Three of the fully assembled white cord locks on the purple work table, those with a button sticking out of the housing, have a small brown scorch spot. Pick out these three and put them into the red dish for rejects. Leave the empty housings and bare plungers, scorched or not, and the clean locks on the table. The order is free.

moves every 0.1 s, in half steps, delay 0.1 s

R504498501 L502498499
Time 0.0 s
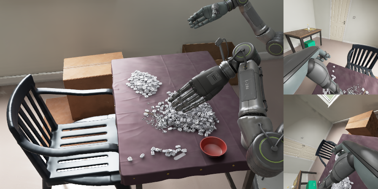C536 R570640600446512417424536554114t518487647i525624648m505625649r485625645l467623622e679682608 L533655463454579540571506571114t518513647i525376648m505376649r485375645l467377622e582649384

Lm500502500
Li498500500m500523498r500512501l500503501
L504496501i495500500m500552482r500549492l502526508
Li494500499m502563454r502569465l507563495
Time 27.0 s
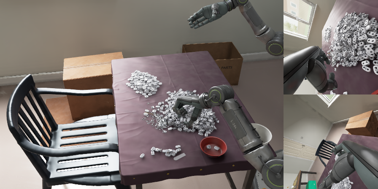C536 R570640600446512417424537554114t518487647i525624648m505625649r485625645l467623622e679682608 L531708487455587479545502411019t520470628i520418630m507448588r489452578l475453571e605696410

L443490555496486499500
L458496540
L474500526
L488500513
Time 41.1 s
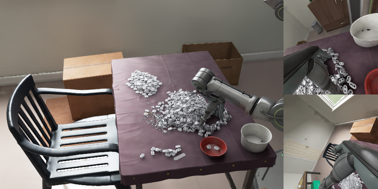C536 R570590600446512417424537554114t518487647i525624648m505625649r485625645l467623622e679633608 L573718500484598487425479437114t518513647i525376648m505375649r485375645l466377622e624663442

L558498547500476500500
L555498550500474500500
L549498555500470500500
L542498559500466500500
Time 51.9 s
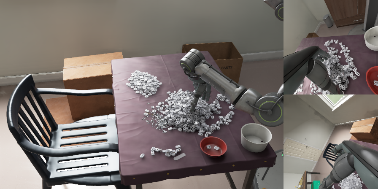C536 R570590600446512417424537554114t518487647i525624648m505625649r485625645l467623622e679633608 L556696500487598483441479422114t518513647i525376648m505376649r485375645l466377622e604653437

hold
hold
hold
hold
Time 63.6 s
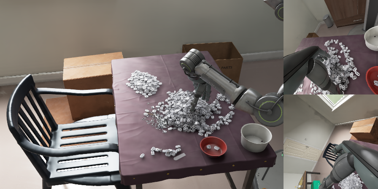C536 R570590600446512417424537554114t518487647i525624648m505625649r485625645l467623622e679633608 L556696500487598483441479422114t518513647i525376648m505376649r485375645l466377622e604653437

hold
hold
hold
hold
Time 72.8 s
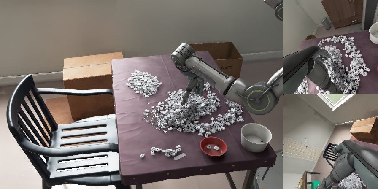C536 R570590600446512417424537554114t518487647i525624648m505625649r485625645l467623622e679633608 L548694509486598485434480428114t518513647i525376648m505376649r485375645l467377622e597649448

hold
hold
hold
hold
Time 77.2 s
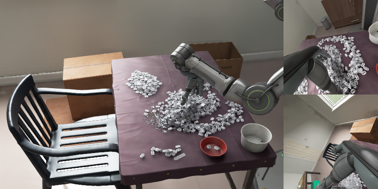C536 R570590600446512417424537554114t518487647i525624648m505625649r485625645l467623622e679633608 L548694508486598485434479428114t518513647i525376648m505376649r485375645l467377622e597649447

hold
hold
hold
hold
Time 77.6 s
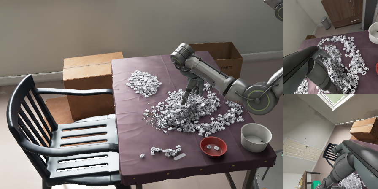C536 R570590600446512417424537554114t518487647i525624648m505625649r485625645l467623622e679633608 L548694508486598485434479428114t518513647i525376648m505376649r485375645l467377622e597649447

hold
hold
hold
hold
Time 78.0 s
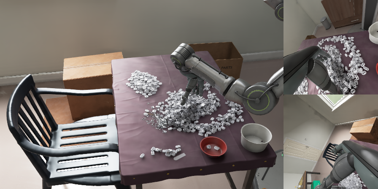C536 R570590600446512417424537554114t518487647i525624648m505625649r485625645l467623622e679633608 L548694508486598485434479428114t518513647i525376648m505376649r485375645l467377622e597649447

hold
hold
hold
hold
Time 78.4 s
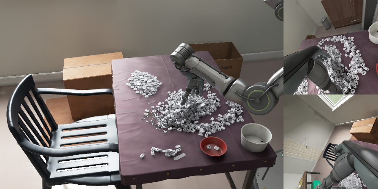C536 R570590600446512417424537554114t518487647i525624648m505625649r485625645l467623622e679633608 L548694508486598485434479428114t518513647i525376648m505376649r485375645l467377622e597649447

hold
hold
hold
hold
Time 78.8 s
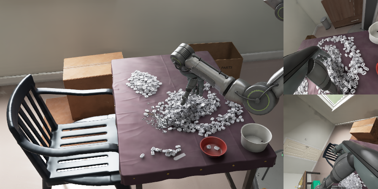C536 R570590600446512417424537554114t518487647i525624648m505625649r485625645l467623622e679633608 L548694508486598485434479428114t518513647i525376648m505376649r485375645l467377622e597649447

hold
hold
hold
hold
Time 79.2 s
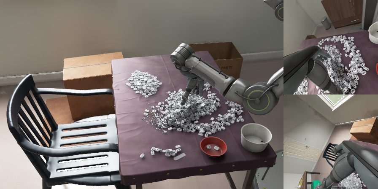C536 R570590600446512417424537554114t518487647i525624648m505625649r485625645l467623622e679633608 L548694508486598485434479428114t518513647i525376648m505376649r485375645l467377622e597649447

hold
hold
hold
hold
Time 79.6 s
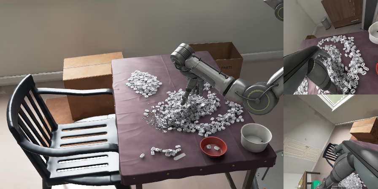C536 R570590600446512417424537554114t518487647i525624648m505625649r485625645l467623622e679633608 L548694508486598485434479428114t518513647i525376648m505376649r485375645l467377622e597649447

hold
hold
hold
hold
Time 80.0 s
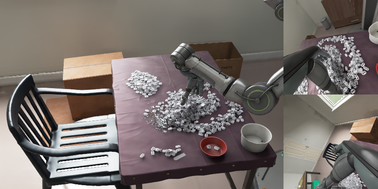C536 R570590600446512417424537554114t518487647i525624648m505625649r485625645l467623622e679633608 L548694508486598485434479428114t518513647i525376648m505376649r485375645l467377622e597649447

hold
hold
hold
hold
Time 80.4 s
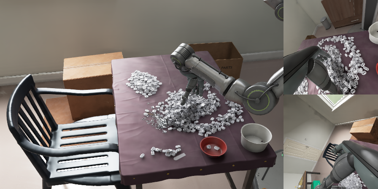C536 R570590600446512417424537554114t518487647i525624648m505625649r485625645l467623622e679633608 L548694508486598485434479428114t518513647i525376648m505376649r485375645l467377622e597649447

hold
hold
hold
hold
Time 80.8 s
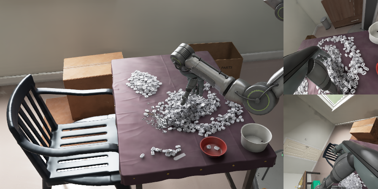C536 R570590600446512417424537554114t518487647i525624648m505625649r485625645l467623622e679633608 L548694508486598485434479428114t518513647i525376648m505376649r485375645l467377622e597649447

hold
hold
hold
hold
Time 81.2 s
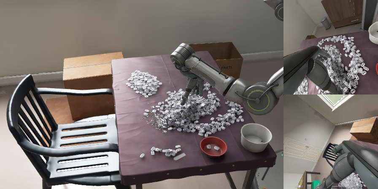C536 R570590600446512417424537554114t518487647i525624648m505625649r485625645l467623622e679633608 L548694508486598485434479428114t518513647i525376648m505376649r485375645l467377622e597649447

hold
hold
hold
hold
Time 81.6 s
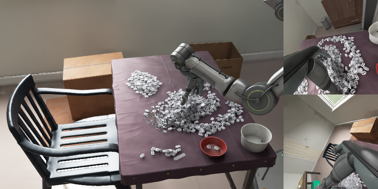C536 R570590600446512417424537554114t518487647i525624648m505625649r485625645l467623622e679633608 L548694508486598485434479428114t518513647i525376648m505376649r485375645l467377622e597649447

hold
hold
hold
hold
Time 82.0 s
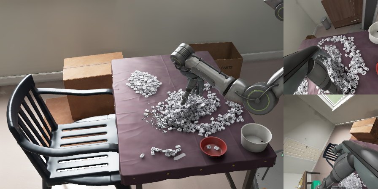C536 R570590600446512417424537554114t518487647i525624648m505625649r485625645l467623622e679633608 L548694508486598485434479428114t518513647i525376648m505376649r485375645l467377622e597649447

hold
hold
hold
hold
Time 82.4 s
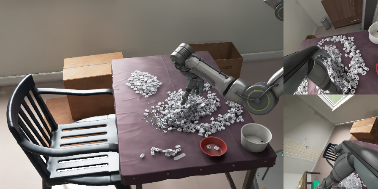C536 R570590600446512417424537554114t518487647i525624648m505625649r485625645l467623622e679633608 L548694508486598485434479428114t518513647i525376648m505376649r485375645l467377622e597649447

hold
hold
hold
hold
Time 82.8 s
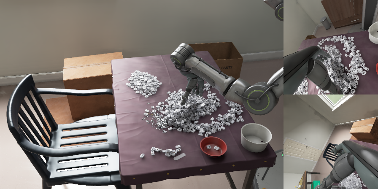C536 R570590600446512417424537554114t518487647i525624648m505625649r485625645l467623622e679633608 L548694508486598485434479428114t518513647i525376648m505376649r485375645l467377622e597649447

hold
hold
hold
hold
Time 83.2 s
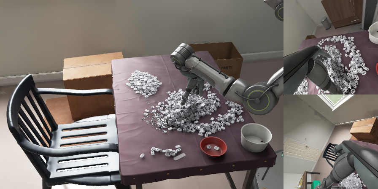C536 R570590600446512417424537554114t518487647i525624648m505625649r485625645l467623622e679633608 L548694508486598485434479428114t518513647i525376648m505376649r485375645l467377622e597649447

hold
hold
hold
hold
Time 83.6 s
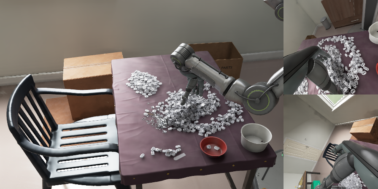C536 R570590600446512417424537554114t518487647i525624648m505625649r485625645l467623622e679633608 L548694508486598485434479428114t518513647i525376648m505376649r485375645l467377622e597649447

hold
hold
hold
hold
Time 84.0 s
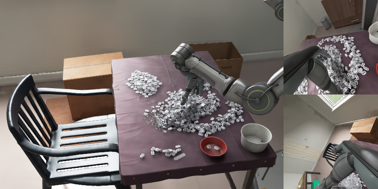C536 R570590600446512417424537554114t518487647i525624648m505625649r485625645l467623622e679633608 L548694508486598485434479428114t518513647i525376648m505376649r485375645l467377622e597649447

hold
hold
hold
hold
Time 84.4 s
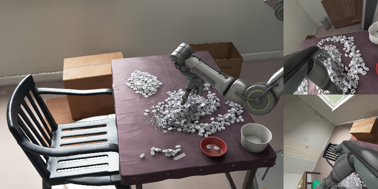C536 R570590600446512417424537554114t518487647i525624648m505625649r485625645l467623622e679633608 L548694508486598485434479428114t518513647i525376648m505376649r485375645l467377622e597649447

hold
hold
hold
hold
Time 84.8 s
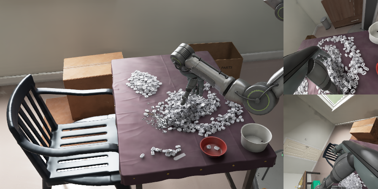C536 R570590600446512417424537554114t518487647i525624648m505625649r485625645l467623622e679633608 L548694508486598485434479428114t518513647i525376648m505376649r485375645l467377622e597649447

hold
hold
hold
hold
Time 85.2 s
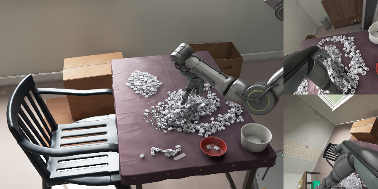C536 R570590600446512417424537554114t518487647i525624648m505625649r485625645l467623622e679633608 L548694508486598485434479428114t518513647i525376648m505376649r485375645l467377622e597649447

hold
hold
hold
hold
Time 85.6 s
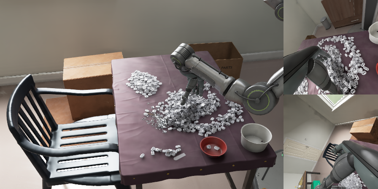C536 R570590600446512417424537554114t518487647i525624648m505625649r485625645l467623622e679633608 L548694508486598485434479428114t518513647i525376648m505376649r485375645l467377622e597649447

hold
hold
hold
hold
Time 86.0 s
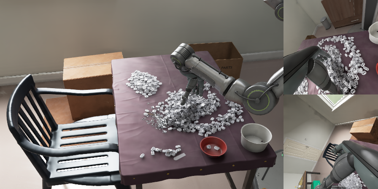C536 R570590600446512417424537554114t518487647i525624648m505625649r485625645l467623622e679633608 L548694508486598485434479428114t518513647i525376648m505376649r485375645l467377622e597649447

hold
hold
hold
hold
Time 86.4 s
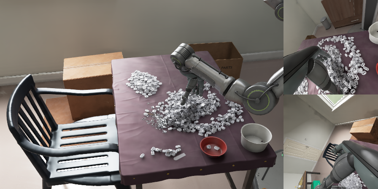C536 R570590600446512417424537554114t518487647i525624648m505625649r485625645l467623622e679633608 L548694508486598485434479428114t518513647i525376648m505376649r485375645l467377622e597649447

hold
hold
hold
hold
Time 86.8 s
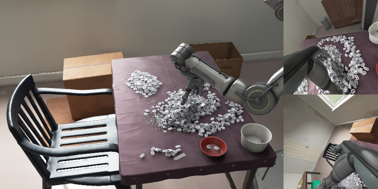C536 R570590600446512417424537554114t518487647i525624648m505625649r485625645l467623622e679633608 L548694508486598485434479428114t518513647i525376648m505376649r485375645l467377622e597649447

hold
hold
hold
hold
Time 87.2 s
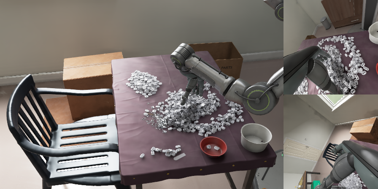C536 R570590600446512417424537554114t518487647i525624648m505625649r485625645l467623622e679633608 L548694508486598485434479428114t518513647i525376648m505376649r485375645l467377622e597649447

hold
hold
hold
hold
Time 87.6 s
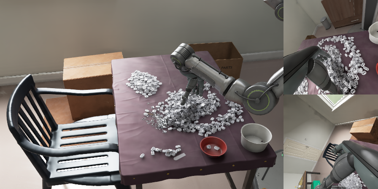C536 R570590600446512417424537554114t518487647i525624648m505625649r485625645l467623622e679633608 L548694508486598485434479428114t518513647i525376648m505376649r485375645l467377622e597649447

hold
hold
hold
hold
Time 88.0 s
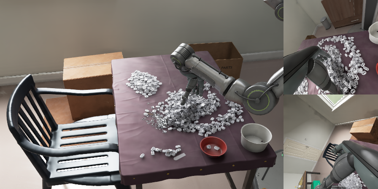C536 R570590600446512417424537554114t518487647i525624648m505625649r485625645l467623622e679633608 L548694508486598485434479428114t518513647i525376648m505376649r485375645l467377622e597649447

hold
hold
hold
hold
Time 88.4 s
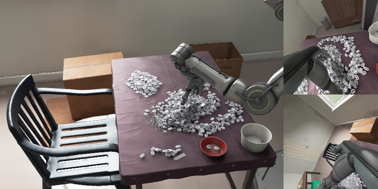C536 R570590600446512417424537554114t518487647i525624648m505625649r485625645l467623622e679633608 L548694508486598485434479428114t518513647i525376648m505376649r485375645l467377622e597649447

hold
hold
L488498490498502499500
L472498480
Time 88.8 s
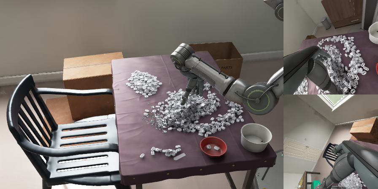C536 R570590600446512417424537554114t518487647i525624648m505625649r485625645l467623622e679633608 L548694508486598485434479428114t518513647i525376648m505376649r485375645l467377622e597649447

L448502463497504497500
L431506450495506496500
L419510440493508494500
L417514440493510494500
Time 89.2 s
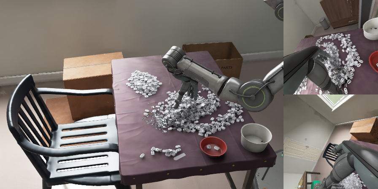C536 R570590600446512417424537554114t518487647i525624648m505625649r485625645l467623622e679633608 L537696501488598483431479431114t518513647i525376648m505376649r485375645l467377622e589643446

L417522440493510494500
L422528443493508496500
L440536454
L459540468498504501500
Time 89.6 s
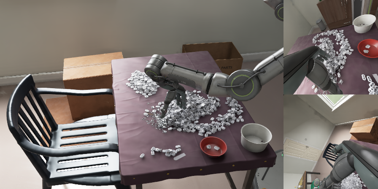C536 R569590600446512417424537554114t518487647i525624648m505625649r485625645l467623622e679633608 L524701491491597480427480435114t518513647i525376648m505376649r485375645l467377622e579633450

L483546485
L499548498
L509550505499500502500
L512548508
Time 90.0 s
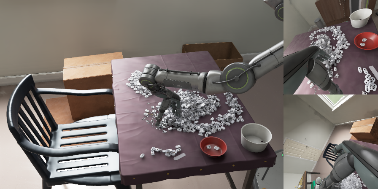C536 R570590600446512417424537554114t518487647i525624648m505625649r485625645l467623622e679633608 L521710489490597479426479436114t518513647i525376648m505376649r485375645l467377622e577631454

L514540510
L516530511
L525518521499502502500
L537510531499506502500m500499501
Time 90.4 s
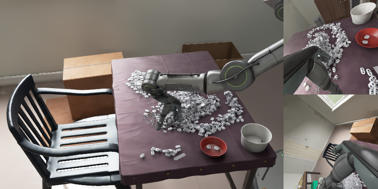C536 R570590600446512417424537554114t518487647i525624648m505625649r485625645l467623622e679633608 L523716491490597479426479436114t518513647i525376648m505377649r485375645l467377622e578632457

L547506542500508500500
L550502545500508500500
L552500545500506500500m499497500
L554498544500504500500
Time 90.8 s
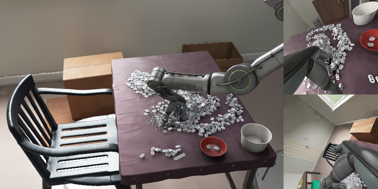C536 R570590600446512417424537554114t518487647i525624648m505625649r485625645l467623622e679633608 L530717498489597480424479439114t518513647i525376648m505376650r485375645l467377622e584638458

L556498545500504500500
L557498543
L557498541m500498499
L558498539498496499500
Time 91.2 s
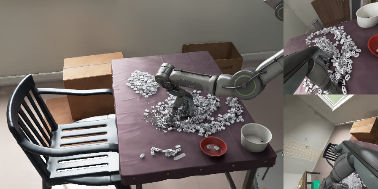C536 R570590600446512417424537554114t518487647i525624648m505625649r485625645l467623622e679633608 L539716505489597480423479440114t518513647i525376648m504376650r485375645l467377622e590643459

L560500539500492500500
L560500537500488500500
L562500538500484500500r499499500
L563498536500482500500
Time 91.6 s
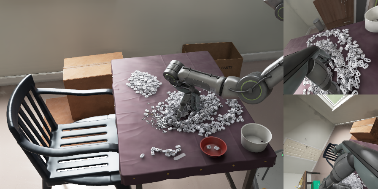C536 R570590600446512417424537554114t518487647i525624648m505625649r485625645l467623622e679633608 L548717511490597480426479436114t518513647i525376648m504375649r485375645l467377622e597649460

L565498536500474500500
L565498536500468500500r500499500
L564500538500462500500m501498500
L561500542500460500500
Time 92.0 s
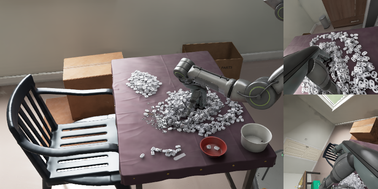C536 R570590600446512417424537554114t518487647i525624648m505625649r485625645l467623622e679633608 L559717518493597478439479424114t518513647i525376648m505375649r485374645l467377622e607655460

L558498547500458500500
L551498549500456500500m500499500
L547498554500456500500m499500500
L541500553500458500500r500501500
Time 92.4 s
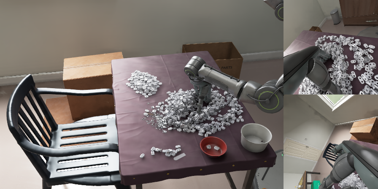C536 R570590600446512417424537554114t518487647i525624648m505625649r485625645l467623622e679633608 L568717526499597477460479411114t518513647i525376648m505374649r485374645l467377622e616659462

L529498539500470500500m500501500
Lm500501500
hold
hold
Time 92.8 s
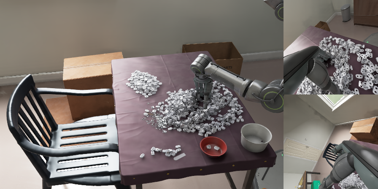C536 R570590600446512417424537554114t518487647i525624648m505625649r485625645l467623622e679633608 L571717531503597477472479406114t518513647i525376648m505376649r485375645l467377622e620661464

hold
hold
hold
hold
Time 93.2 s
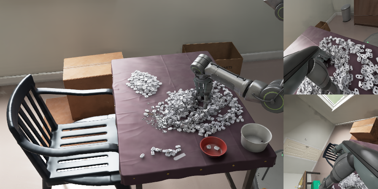C536 R570590600446512417424537554114t518487647i525624648m505625649r485625645l467623622e679633608 L571717531503597477472479406114t518513647i525376648m505376649r485375645l467377622e620661464

hold
hold
hold
hold
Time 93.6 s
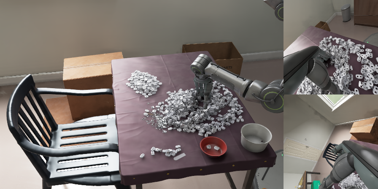C536 R570590600446512417424537554114t518487647i525624648m505625649r485625645l467623622e679633608 L571717531503597477472479406114t518513647i525376648m505376649r485375645l467377622e620661464

hold
Lm500499500
hold
hold
